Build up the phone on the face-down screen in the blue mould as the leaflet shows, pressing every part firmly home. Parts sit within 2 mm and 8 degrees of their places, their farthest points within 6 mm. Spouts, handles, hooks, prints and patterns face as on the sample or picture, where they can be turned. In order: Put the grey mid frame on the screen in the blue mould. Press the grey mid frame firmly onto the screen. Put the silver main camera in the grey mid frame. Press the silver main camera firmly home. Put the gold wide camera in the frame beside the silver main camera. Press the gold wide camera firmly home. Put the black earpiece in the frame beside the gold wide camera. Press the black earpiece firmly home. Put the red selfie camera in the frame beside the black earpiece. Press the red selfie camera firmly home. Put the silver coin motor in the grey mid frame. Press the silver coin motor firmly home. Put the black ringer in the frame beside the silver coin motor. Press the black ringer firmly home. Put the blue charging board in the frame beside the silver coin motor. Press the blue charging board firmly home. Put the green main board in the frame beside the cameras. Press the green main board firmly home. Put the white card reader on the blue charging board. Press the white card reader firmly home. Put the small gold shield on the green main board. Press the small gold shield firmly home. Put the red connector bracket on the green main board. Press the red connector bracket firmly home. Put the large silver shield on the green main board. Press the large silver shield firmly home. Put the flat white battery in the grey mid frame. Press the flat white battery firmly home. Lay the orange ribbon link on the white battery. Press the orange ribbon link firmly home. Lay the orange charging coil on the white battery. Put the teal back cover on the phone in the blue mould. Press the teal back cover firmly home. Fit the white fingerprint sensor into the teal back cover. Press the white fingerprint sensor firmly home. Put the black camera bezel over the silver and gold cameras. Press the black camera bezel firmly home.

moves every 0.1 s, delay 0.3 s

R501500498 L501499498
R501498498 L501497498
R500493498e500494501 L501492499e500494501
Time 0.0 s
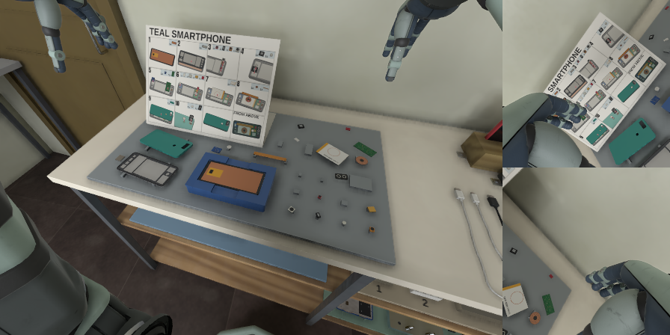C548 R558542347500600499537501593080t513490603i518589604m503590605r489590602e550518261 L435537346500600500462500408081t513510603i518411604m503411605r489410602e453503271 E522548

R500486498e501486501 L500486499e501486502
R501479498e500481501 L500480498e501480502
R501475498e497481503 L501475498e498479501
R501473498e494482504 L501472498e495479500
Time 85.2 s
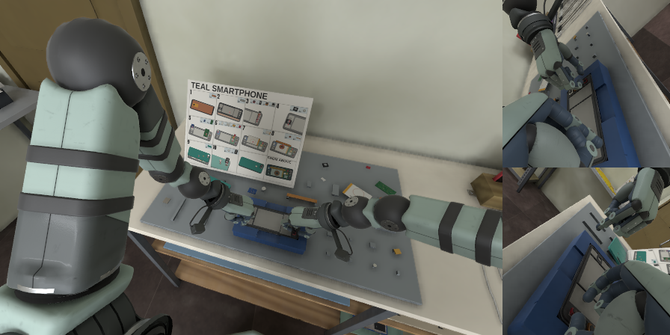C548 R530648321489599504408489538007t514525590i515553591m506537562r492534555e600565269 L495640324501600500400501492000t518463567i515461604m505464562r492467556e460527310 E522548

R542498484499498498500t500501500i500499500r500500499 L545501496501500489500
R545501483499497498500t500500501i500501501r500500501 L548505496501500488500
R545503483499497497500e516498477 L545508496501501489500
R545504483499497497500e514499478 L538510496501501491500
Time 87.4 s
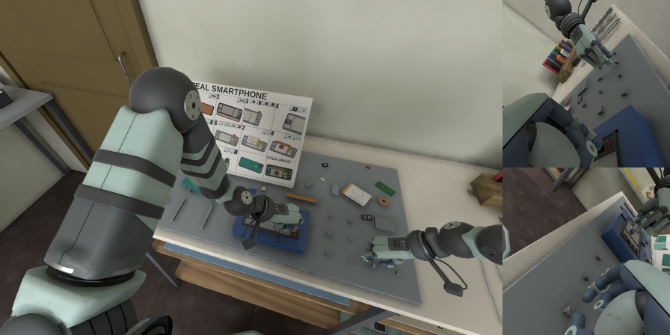C548 R581654303499600499404499528006t514526591i515553592m506537562r492534555e616561245 L529645322529596502405529493000t518463567i515461604m505464562r492467556e470543318 E522548

L500506498
L500508498
L499509499
L498508499
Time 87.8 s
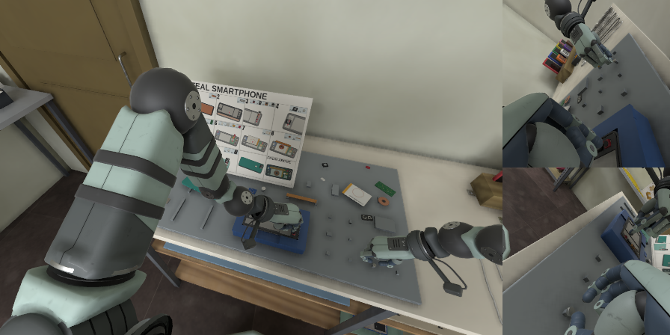C548 R581654303499600499404499528006t514526591i515553592m506537562r492534555e616561245 L529645322529596502405529493000t518463567i515461604m505464562r492467556e470543318 E522548

L498510499
L498512499i499498501
R500501500 L497514499
R500503499 L497516500
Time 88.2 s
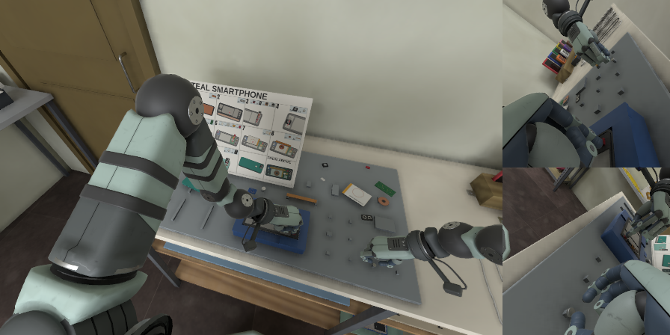C548 R581654303499600499404499528006t514526591i515553592m506537562r492534555e616561246 L530647322530595503405530493000t518463567i515461604m505464562r492467556e471546320 E522548

R500505498501500500500 L497518500
Li499497501
hold
Li499496501
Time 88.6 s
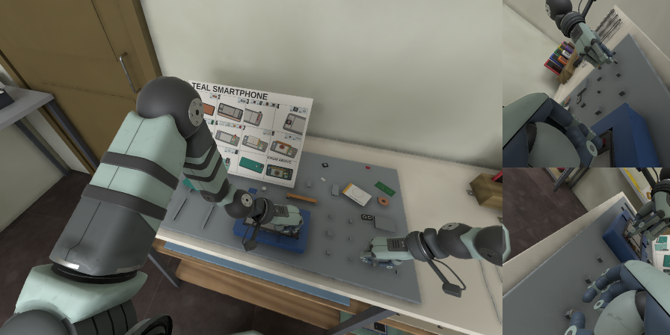C547 R581655303499600499404499528006t514526591i515553592m506537562r492534555e617561247 L531647323532595503405532493000t518463567i515461604m505464562r492467556e471547321 E522548

hold
hold
hold
R501500501
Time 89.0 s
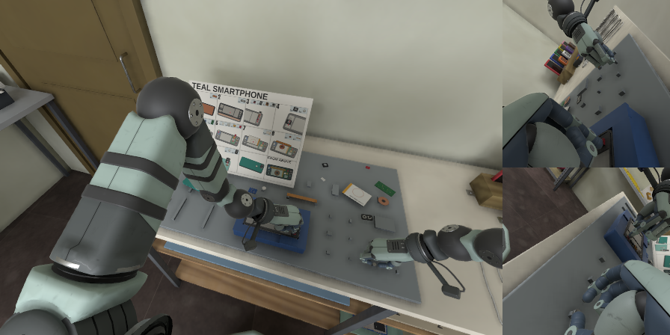C547 R581655303499600500404499528006t514526591i515553592m506537562r492534555e617562247 L531647323532595502405532493000t518463567i515461604m505464562r492467556e471547322 E522548

R502501502
Li499495502
R500500501
Li499494502
hold
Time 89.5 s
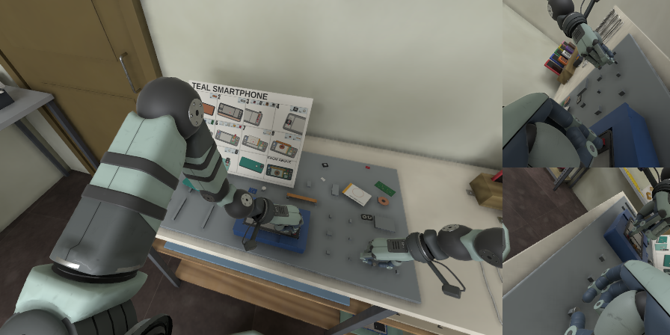C547 R582656303499600500404499528006t514526591i515553592m506537562r492534555e617562247 L531647323532595502405532492000t517463567i515462604m505464562r492467556e471548322 E522548

L498515500i499494502
L498511500
L499506500
L499500500
R500500499 L499496500
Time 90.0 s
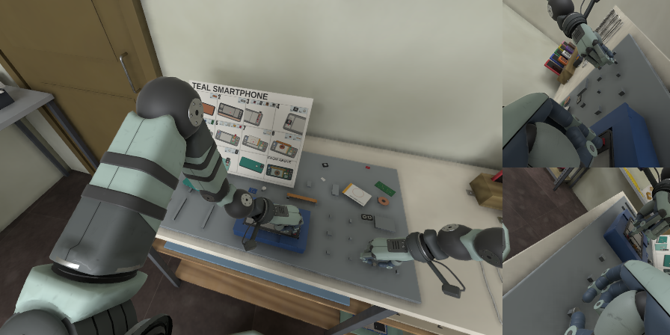C547 R582655303499600500404499528006t514526591i515553592m506537562r492534555e617562247 L531647323531595502405532493000t518463567i515460604m505464562r492467556e471547322 E522548

R499501499 L499491500
R499502498 L499489501i500502499
R498502498 L498492504i501504499
L498496506
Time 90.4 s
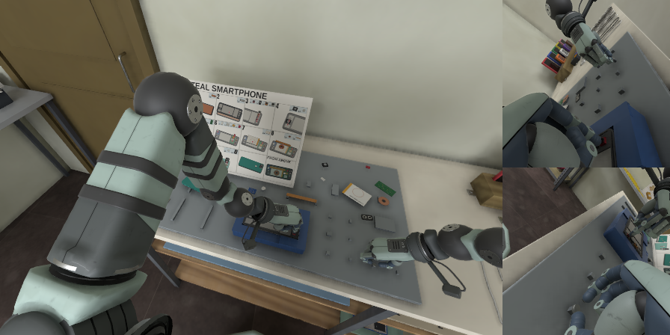C548 R581656302499600500404499528006t514526591i515553592m506537562r492534555e616562245 L530646322529596502405529493000t518463567i514456606m505464562r492467556e470545319 E522548

hold
L499500501
hold
hold
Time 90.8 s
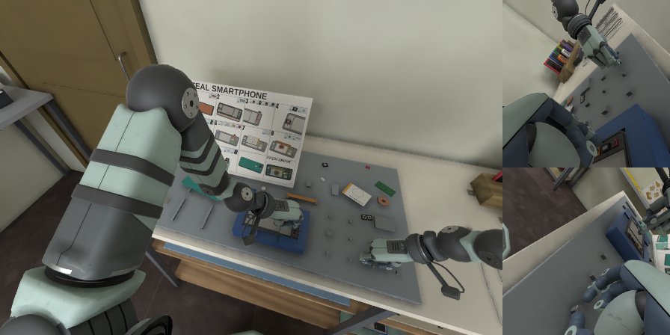C548 R581656302499600500404499528006t514526591i515553592m506537562r492534555e616562246 L530643324529596503405529493000t518463567i514458605m505464562r492467556e470542318 E522548

hold
hold
R498500498
hold
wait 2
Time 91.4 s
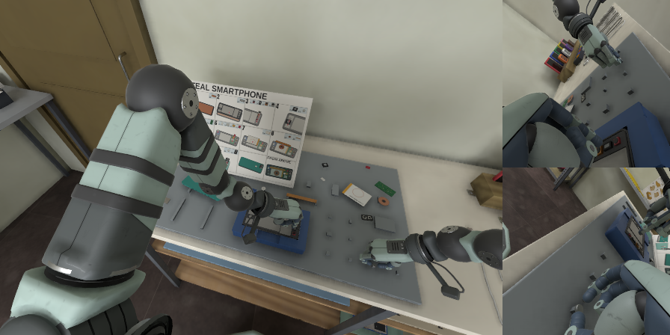C548 R581657302499600500404499528006t514526591i515553592m506537562r492534555e616562245 L530643324529596502405529493000t518463567i515459605m505464562r492467556e470542318 E522548

R499499499
R499498499t500501500i500498500
Rt500505500i500495500
hold
Ri501495500
Rt500503500i501495500
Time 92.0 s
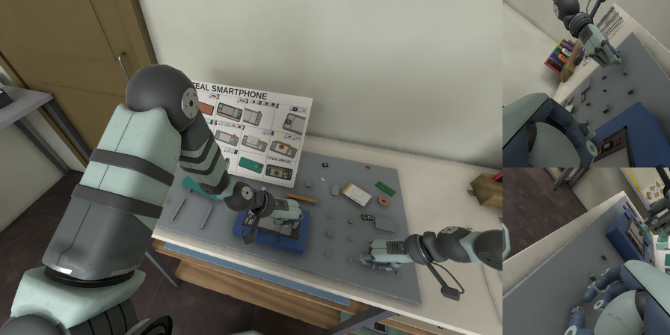C548 R581656302499600500404499528006t514526591i515553592m506537562r492534555e616562245 L530643324529596502405529493000t518463567i515459605m505464562r492467556e470542318 E522548

Ri501495500
Rt500500499i500498499
Rt501503497i501496497m500500498r500500498
Rm500500497
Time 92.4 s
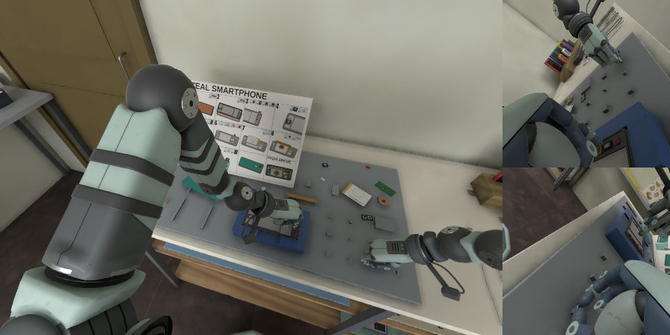C548 R581656302499600500404499528000t514530591i516547592m506537562r492534555e616562245 L530643324529596502405529493000t518463567i515459605m505464562r492467556e470542318 E522548

Rt501506497i501495498r500500497
Rm500500497
Rt500505498r500500498
Rm500500497r500500498
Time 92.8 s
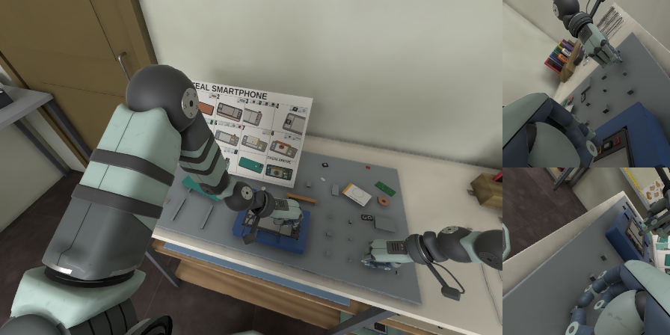C548 R581656302499600500404499528000t515529591i516546592m506537560r492534554e616562245 L530643324529596502405529493000t518463567i515459605m505464562r492467556e470542318 E522548

L498499500
R499496499m500500497r500501498 L494495500499499501500
R497491500 L487490500499497502500
R490487503 L476488501499496503500
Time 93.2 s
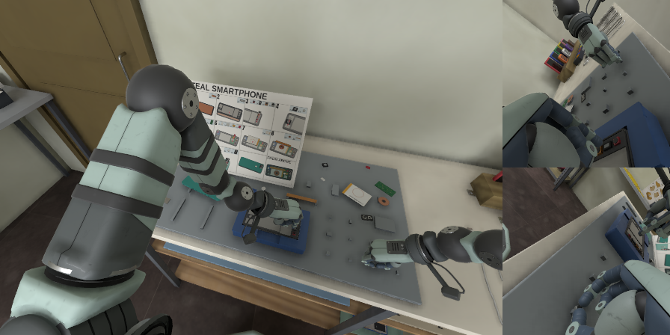C548 R581656302499600500404499528000t515530591i516546592m506537557r492534551e616562245 L530643324529596502405529493000t518463567i515459605m505464562r492467556e470542318 E522548

R481484507 L465490502498494504500
R468485512r500501499 L456493504498493505500
R457487517e489498520 L450495505497491507500
R451490519e485502526 L448497505497490508500
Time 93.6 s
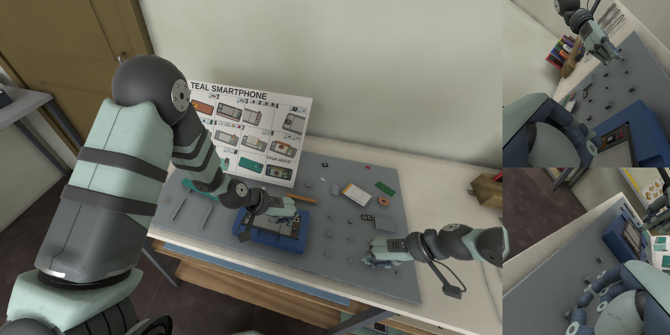C548 R579653302499600500404499528000t514530591i516546593m506537554r492535549e616560245 L524640325526597502404526489000t518463567i515459605m505464562r492467556e466537316 E522548

R449492520 L448499504498490508500
R449494520 L448501504498490508500
R449495520 L450502504498490508500
R449497519 L455504503499492507500
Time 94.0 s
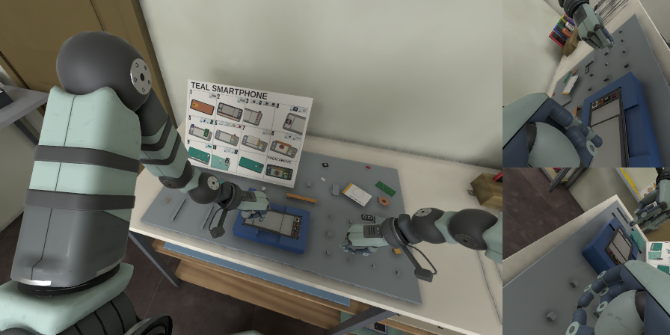C548 R563648309499600500404499528000t514530591i516546593m506537554r492536548e612558252 L504638327516599501404516476000t518463567i515459605m505464562r492467556e456530313 E522548

R448498519 L462505502499494506500
R448498520e467509530 L473507501499496504500e494503503
R448499520 L483508501500497503500
R450501520 L492505500
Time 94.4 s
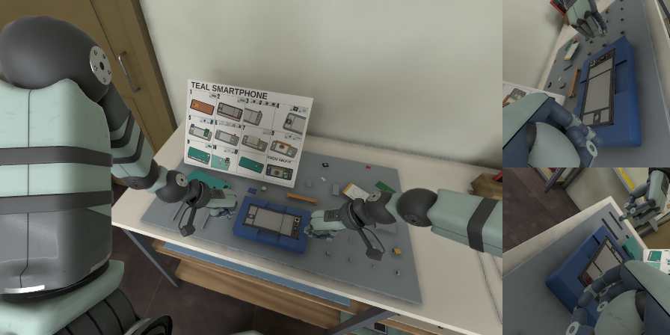C548 R541646318499600500404500528000t514530591i516546593m506537554r492536548e601558266 L483639329505600500407505463000t518463567i515459605m505464562r492467556e448527310 E522548

R451501520
R454502518
R459504515
R469506511
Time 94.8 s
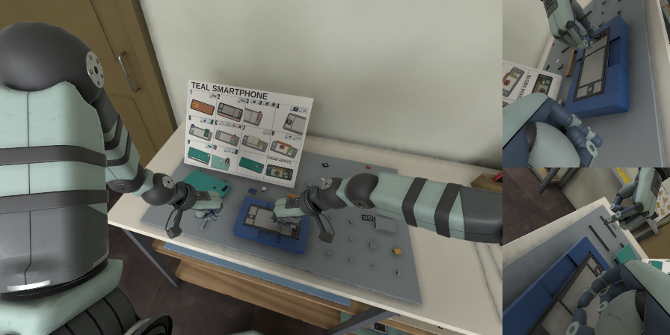C548 R519646327499600500404500528000t514530591i516546593m506537554r492536548e586562278 L474642330501600500409501458000t518463567i515459605m505464562r492467556e445529311 E522548

R480506507
R491504503
hold
hold
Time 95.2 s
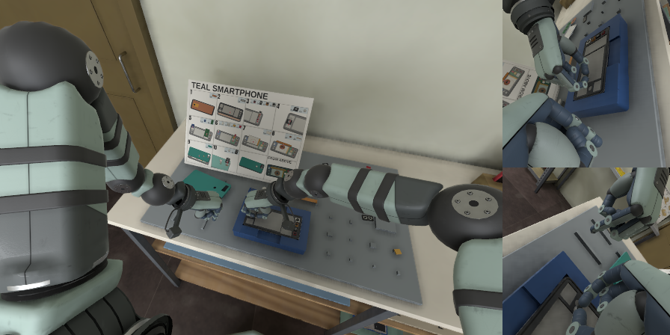C548 R502648334500600499404500528000t514530591i516546593m506537554r492536548e570565285 L474642330501600500409501458000t518463567i515459605m505464562r492467556e446528311 E522548

hold
hold
hold
R502499499t502505498i500495497 L501500499
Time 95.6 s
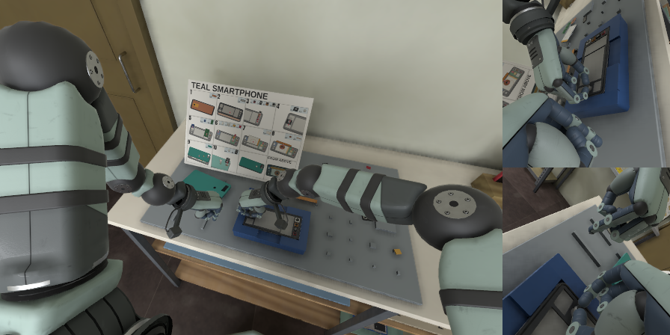C548 R499649335499600500404499528000t514530591i516546593m506537554r492536548e567567286 L474642330501600500409501458000t518463567i515459605m505464562r492467556e446528311 E522548

hold
hold
hold
R501500499501501502500t500503499i501497498
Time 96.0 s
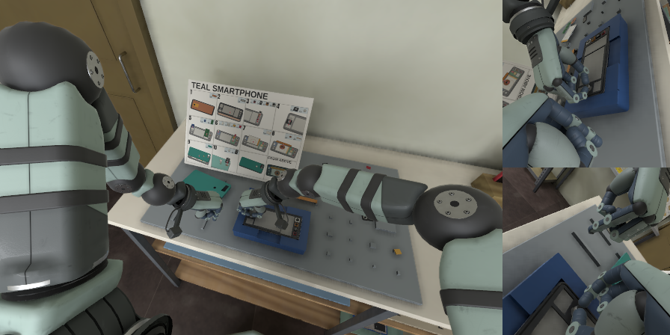C548 R499649336499600500404499528000t515530591i516546593m506537554r492536548e567567286 L475642330501600500409501458000t518463567i515459605m505464562r492467556e446528311 E522548

R501500499501501503500m500500501r500499501
R501501498t500504498m500500502r500499502
R500501498501500501500
R500502498
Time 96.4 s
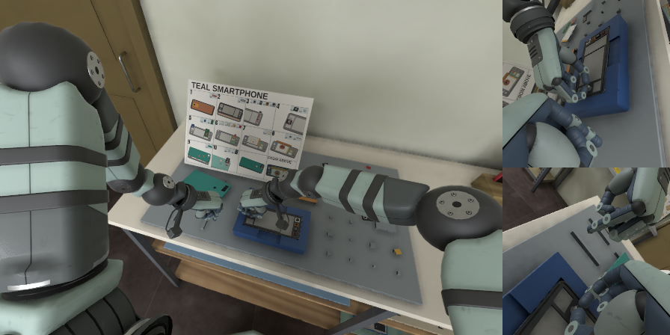C548 R499649336498600501404498529000t516529591i516546592m506537554r492536548e568567286 L475642330501600500409501458000t518463567i515459605m505464562r492467556e446529311 E522548

hold
R501500499
hold
hold
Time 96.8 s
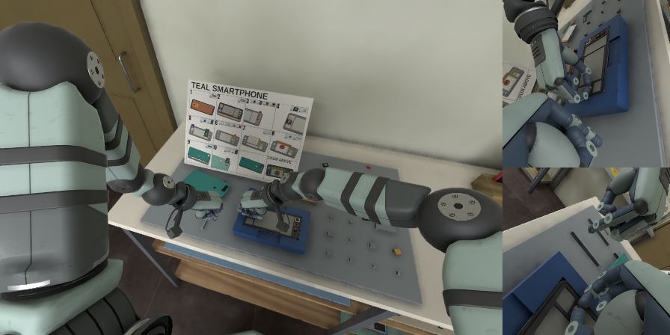C548 R499650335496600501404496529000t515529591i516546592m506537556r492535550e569568286 L475642330501600500409501458000t518463567i515459605m505464562r492467556e446529311 E522548

hold
Rt500502499i500498499
Rt500499500i500499500
Ri500501500
Rt500499500
Rt500498500i500502500
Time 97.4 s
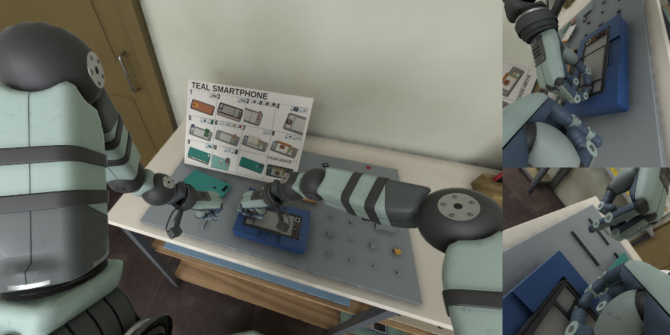C548 R499650336496600501404496529000t515529591i516546592m506537556r492535550e569568286 L475642330501600500409501458000t518463567i515459605m505464562r492467556e446529311 E522548

Rt500497500i500505500m500500502r500500502
Ri499505500m500500504r500499503
Rt499499499m500500505r500499504
hold
Ri500501499r500500502
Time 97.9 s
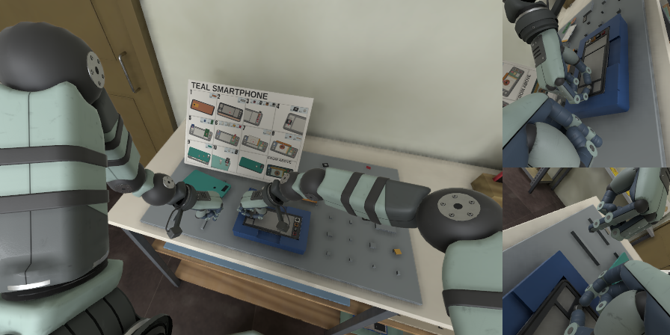C548 R499650336496600501404496529003t515527591i516548592m506537557r492535551e569568286 L475642330501600500409501458000t518463567i515459605m505464562r492467556e446529311 E522548

hold
Rm499500501r500500501
hold
Rm500500501
hold
R501498498
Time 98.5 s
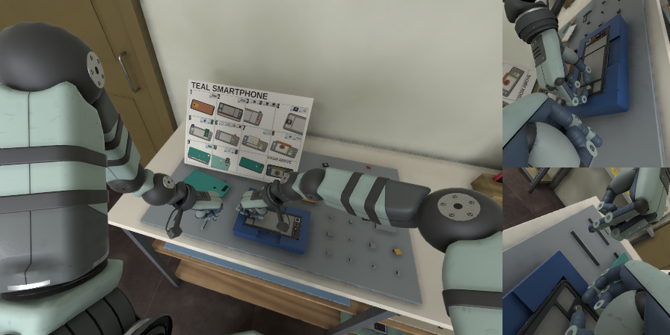C548 R499650336496600501404496529006t514526590i515552591m505537562r492534555e569568286 L475642330501600500409501458000t518463567i515459605m505464562r492467556e446529311 E522548

R501494498e501502500
R505491497
R512491493
R520491489499501500500
R529493486
R536496483499502499500
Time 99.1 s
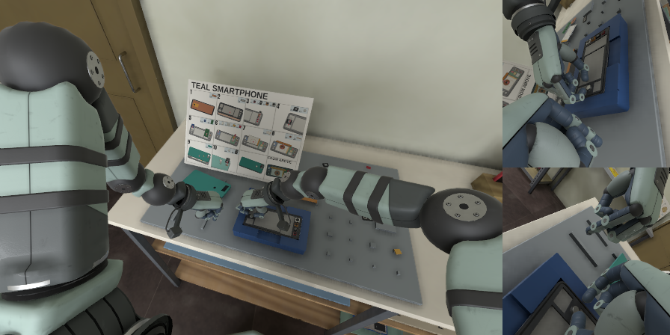C548 R500648335496600501404496529006t514526590i515553591m505537563r492534555e571568285 L475642330501600500409501458000t518463567i515459605m505464562r492467556e446528311 E522548

R540499480
R540500481500501499500
R536502482499501499500e528498483
R529504485499501499500
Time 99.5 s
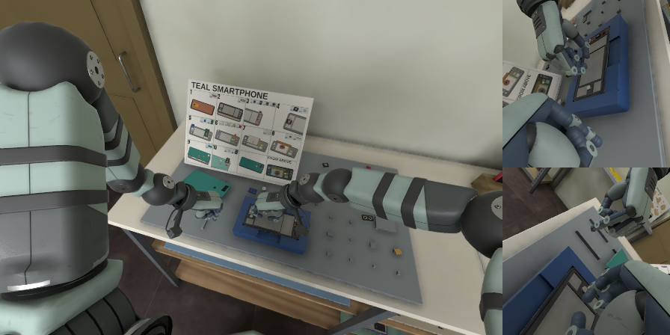C548 R512646330497600500405497531006t514526590i515553591m505537563r492534555e581563281 L475642330501600500409501458000t518463567i515459605m505464562r492467556e446528311 E522548

R521507489499501499500
R512506494
R505503497 L500499499
hold
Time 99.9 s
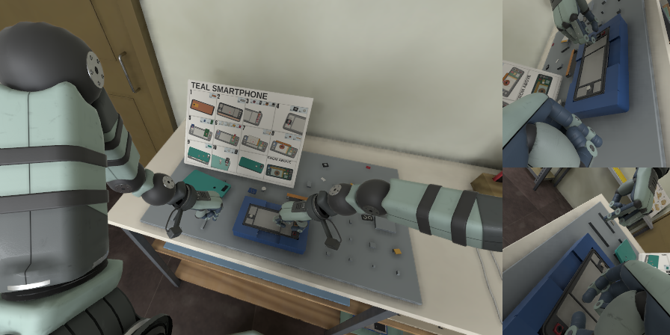C548 R526647323498600500405498532006t514526590i515553591m505537563r492534555e593561274 L474642330501600500409501458000t518463567i515459605m505464562r492467556e445529311 E522548

hold
R499502499
R499504499
R500504498
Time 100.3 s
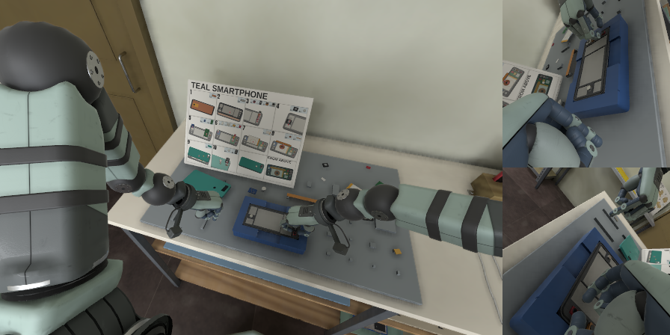C548 R530649322499600499406499533006t514526590i515553591m505537563r492534555e595562272 L474642330501600500409501458000t518463567i515459605m505464562r492467556e445528311 E522548

R501503499
hold
R500501499
Rt500501500i500499500
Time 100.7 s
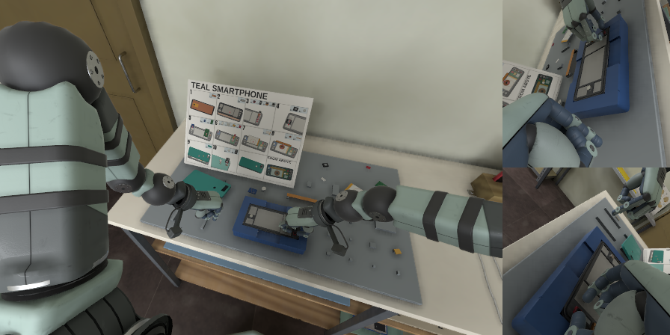C548 R530650321499600499406499533006t514526590i515553591m505537563r492534555e595563273 L474642330501600500409501458000t518463567i515459605m505464562r492467556e445528311 E522548

Rt500504500i500496500
hold
Rt500504500i500495500
Ri500495500
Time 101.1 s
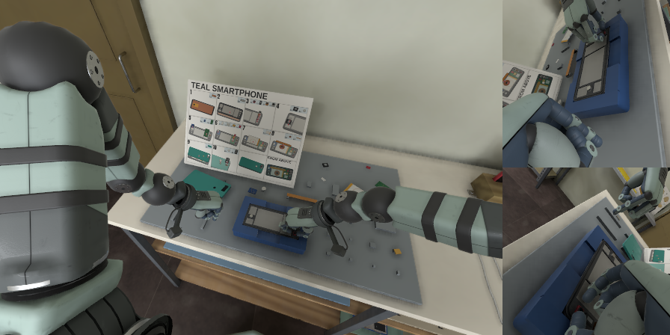C548 R530651322499600499406499533005t514527590i515552591m505537563r492534555e594563273 L474642330501600500409501458000t518463567i515459605m505464562r492467556e445528311 E522548

Rt500498500i500495500
Rt500497500i500495500
Rt500501499i500499499m500500499
Rt501505498i501498497m500500497r500500498
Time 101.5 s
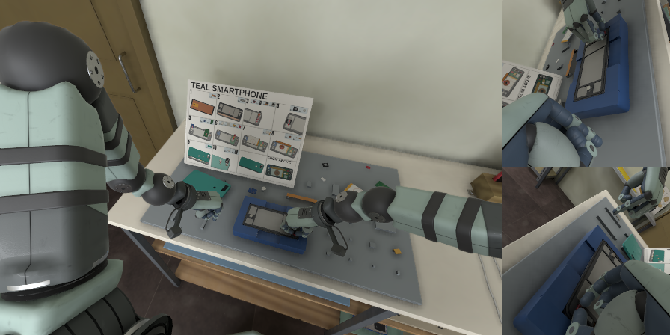C548 R530651322499600499406499533000t514530590i515547592m506537563r492534555e594563273 L474642330501600500409501458000t518463567i515459605m505464562r492467556e445528311 E522548

hold
Ri501496498m500500497r500500497
Rm500500497
Rr500500498
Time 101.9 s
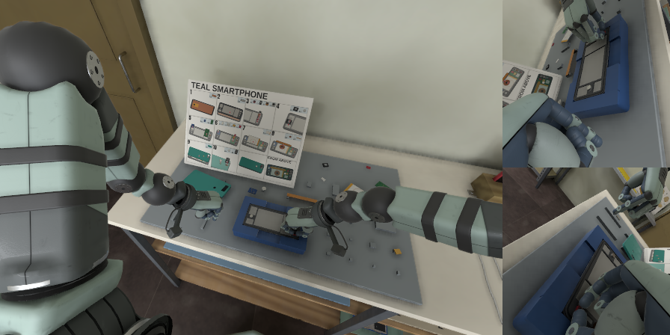C548 R530651322499600499406499533000t514529590i516546591m506537561r492534554e594563273 L474642330501600500409501458000t518463567i515459605m505464562r492467556e445528311 E522548

Rm500500497r500500498
hold
Rm500500498r500500498
R500498498
hold
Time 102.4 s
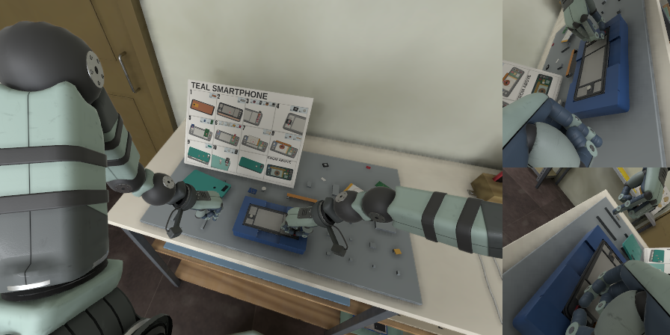C548 R530651322499600499406499533000t515529590i516545592m506537556r492534551e594563273 L474642330501600500409501458000t518463567i515459605m505464562r492467556e445528311 E522548

R500498499m500501499r500501499
hold
hold
hold
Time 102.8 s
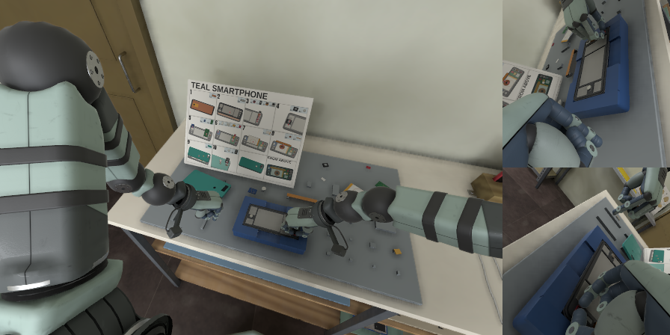C548 R530650322499600499406499533000t515529590i516545592m506537555r492534549e594563273 L474642330501600500409501458000t518463567i515459605m505464562r492467556e445528311 E522548

hold
hold
R500498499
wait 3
R501501498
R501502498
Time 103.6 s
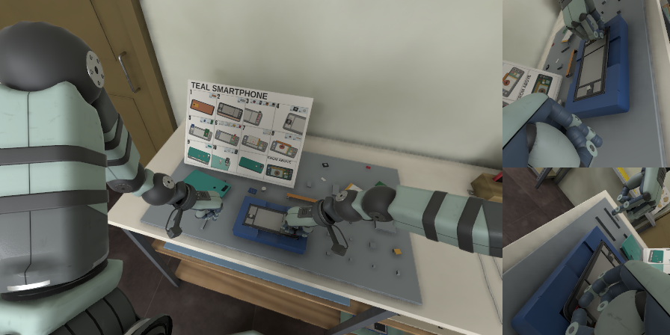C548 R529650322499600499406499533000t515529590i516545592m506538554r492535549e594563273 L474642330501600500409501458000t518463567i515459605m505464562r492467556e445528311 E522548

hold
R500500499
hold
hold
Rt500503499i500498499
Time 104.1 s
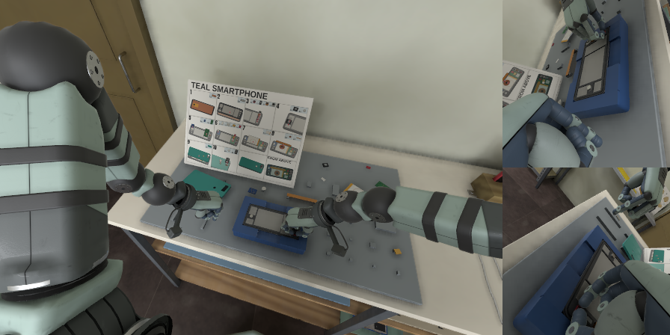C548 R530651322499600499406499533000t515529590i516545592m506538554r492535549e594563273 L474642330501600500409501458000t518463567i515459605m505464562r492467556e445528311 E522548

Rt500501500i500499500
Rt500499500i500501500
hold
Rt500498500i500502500
Rt500496500i499506500m500499503r500499502
Rr500499503
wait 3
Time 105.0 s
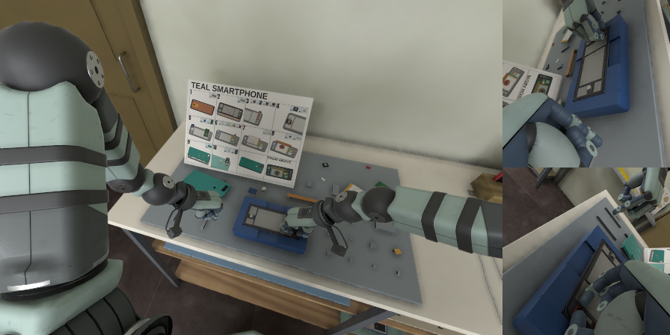C548 R530651322499600499406499533003t515527590i516548592m506538555r492535549e594563273 L474642330501600500409501458000t518463567i515459605m505464562r492467556e445528311 E522548

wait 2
L508496500501500498500
L517494502502500495500
L528495504504500492500
Rm500500501 L536499506505500489500
